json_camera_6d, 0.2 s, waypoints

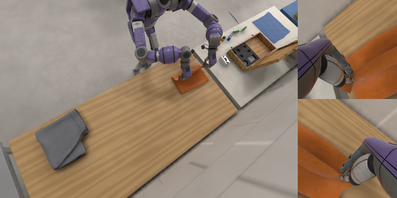R 270 -180 1086, -18 21 96, 48 87 -10, 0, tips 15 37 125, 24 49 125, 4 50 125, -13 47 122. L 464 -279 1145, -18 21 96, -48 -87 10, 0, tips 14 -36 125, 20 -51 125, 3 -51 125, -13 -47 121. Base. Camera 1868, 12 -31 -94
{"right": {"position": [0.270, -0.180, 1.086], "rotation": [0.860, -0.444, 0.252, 0.480, 0.872, -0.099], "gripper": 0.000, "thumb": [0.015, 0.037, 0.125], "index": [0.024, 0.049, 0.125], "middle": [0.004, 0.050, 0.125], "ring": [-0.013, 0.047, 0.122]}, "left": {"position": [0.464, -0.279, 1.145], "rotation": [-0.860, 0.442, -0.254, -0.479, -0.872, 0.103], "gripper": 0.000, "thumb": [0.014, -0.036, 0.125], "index": [0.020, -0.051, 0.125], "middle": [0.003, -0.051, 0.125], "ring": [-0.013, -0.047, 0.121]}, "base": [0.000, 0.000, 0.000]}

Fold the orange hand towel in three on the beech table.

{"right": {"position": [0.278, -0.154, 1.101], "rotation": [0.860, -0.444, 0.253, 0.478, 0.874, -0.091], "gripper": 0.000, "thumb": [0.017, 0.060, 0.116], "index": [0.020, 0.036, 0.120], "middle": [0.004, 0.045, 0.123], "ring": [-0.013, 0.047, 0.122]}, "left": {"position": [0.473, -0.254, 1.159], "rotation": [-0.860, 0.443, -0.255, -0.478, -0.873, 0.094], "gripper": 0.000, "thumb": [0.018, -0.059, 0.116], "index": [0.020, -0.040, 0.120], "middle": [0.004, -0.044, 0.122], "ring": [-0.013, -0.047, 0.121]}, "base": [0.000, 0.000, 0.000]}
